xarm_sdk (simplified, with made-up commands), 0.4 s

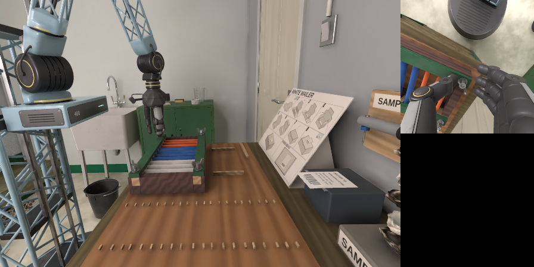R 436 68 104, 0 0 -100, -34 94 0, 38, tips 0 -32 176, 30 29 178, 0 29 178, -30 29 178. Camera 595 -820 322, 3 96 -27, 100 -4 -5
arm.set_servo_cartesian([435.9, 67.9, 103.7, 179.9, 0.0, -160.4])
arm.set_gripper_position(212)
arm.move_thumb(0.0, -32.0, 175.9)
arm.move_index(30.3, 29.0, 178.0)
arm.move_middle(0.0, 29.3, 178.1)
arm.move_ring(-30.3, 28.8, 178.0)

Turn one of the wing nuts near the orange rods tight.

arm.set_servo_cartesian([425.0, 104.9, 104.5, 180.0, -0.1, -160.5])
arm.set_gripper_position(206)
arm.move_thumb(0.0, -31.3, 175.8)
arm.move_index(30.3, 28.4, 178.2)
arm.move_middle(0.0, 29.4, 178.0)
arm.move_ring(-30.3, 29.2, 177.8)
